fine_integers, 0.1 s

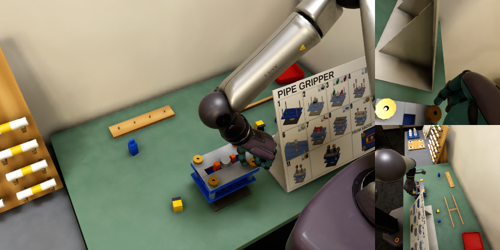R 353 -18 125, 1 1 -100, -56 -83 -1, 17, tips 15 24 124, 15 70 126, 7 43 74, -10 40 66, -21 39 60. Camera 65 433 807, 53 -43 -73, -63 -78 0
35253,-1836,12523,-29951,9195,-48,1718,1536,2423,12427,1511,6957,12567,660,4324,7362,-998,4012,6608,-2135,3895,5963

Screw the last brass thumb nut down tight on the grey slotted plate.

35236,-1791,12578,-31414,-100,4,1750,1512,2421,12430,1496,6976,12560,579,4304,7351,-1002,4015,6559,-2067,3907,5910
